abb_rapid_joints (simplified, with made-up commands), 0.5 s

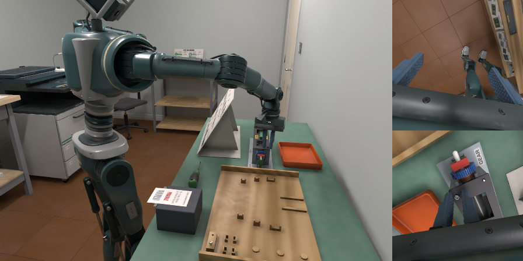R joints 89 57 -113 72 -83 67 167, 506 -433 88, 0 0 -100, -45 89 0, 16. L joints -31 114 31 121 107 -79 42, 367 328 270, 0 0 -100, 0 -100 0, 110. Torso joints 510. Base. Camera -343 -1042 532, 58 73 -35, 78 -62 -1
T_ROB_R: MoveAbsJ [88.6,57.1,-113.3,72.0,-82.6,66.7,166.8], v10, fine, tool0;
T_ROB_R: g_MoveTo 15.8;
T_ROB_L: MoveAbsJ [-30.6,113.5,31.4,120.9,106.8,-78.5,41.5], v10, fine, tool0;
T_ROB_L: g_MoveTo 110.0;
Set_torso [510.4];
Set_base [0.0,0.0,0.0];

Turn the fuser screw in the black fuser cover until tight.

T_ROB_R: MoveAbsJ [92.6,59.1,-115.3,75.1,-82.3,68.3,165.3], v40, fine, tool0;
T_ROB_R: g_MoveTo 23.5;
T_ROB_L: MoveAbsJ [-30.6,113.4,31.4,120.9,106.7,-78.6,41.5], v10, fine, tool0;
Set_base [0.1,0.1,0.0];
